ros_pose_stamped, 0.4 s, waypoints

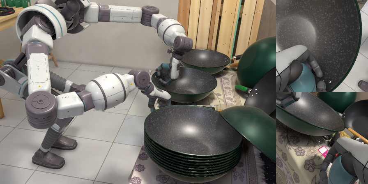R 751 -204 564, 4 2 -100, 87 48 4, 0, tips 24 47 134, 27 68 136, 9 56 81. L 687 92 624, -80 23 -55, -50 24 83, 3, tips 24 -41 133, 26 -75 136, 9 -54 93. Base. Camera 923 -1478 1347, -20 87 -46, 97 23 2
right_pose: {position: {x: 0.7509, y: -0.2037, z: 0.5643}, orientation: {x: 0.508, y: 0.861, z: 0.019, w: 0.011}}
right_gripper: {position: 0.0000}
right_thumb: {thumb_x: 0.0243, thumb_y: 0.0466, thumb_z: 0.1336}
right_index: {index_x: 0.0274, index_y: 0.0678, index_z: 0.1358}
right_middle: {middle_x: 0.0089, middle_y: 0.0557, middle_z: 0.0808}
left_pose: {position: {x: 0.6871, y: 0.0915, z: 0.6237}, orientation: {x: 0.497, y: -0.728, z: -0.364, w: 0.301}}
left_gripper: {position: 0.0030}
left_thumb: {thumb_x: 0.0239, thumb_y: -0.0412, thumb_z: 0.1335}
left_index: {index_x: 0.0265, index_y: -0.0749, index_z: 0.1356}
left_middle: {middle_x: 0.0089, middle_y: -0.0543, middle_z: 0.0929}
base: {forward: 0.0000, left: 0.0000, turn_left: 0.000}

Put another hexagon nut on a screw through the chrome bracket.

right_pose: {position: {x: 0.7510, y: -0.2047, z: 0.5623}, orientation: {x: 0.508, y: 0.861, z: 0.019, w: 0.011}}
right_thumb: {thumb_x: 0.0247, thumb_y: 0.0506, thumb_z: 0.1315}
right_index: {index_x: 0.0284, index_y: 0.0632, index_z: 0.1332}
right_middle: {middle_x: 0.0090, middle_y: 0.0557, middle_z: 0.0804}
left_pose: {position: {x: 0.6865, y: 0.0918, z: 0.6235}, orientation: {x: 0.497, y: -0.728, z: -0.364, w: 0.301}}
left_gripper: {position: 0.0028}
left_thumb: {thumb_x: 0.0240, thumb_y: -0.0413, thumb_z: 0.1335}
left_index: {index_x: 0.0262, index_y: -0.0753, index_z: 0.1353}
left_middle: {middle_x: 0.0089, middle_y: -0.0542, middle_z: 0.0929}
base: {forward: -0.0001, left: 0.0000, turn_left: 0.000}
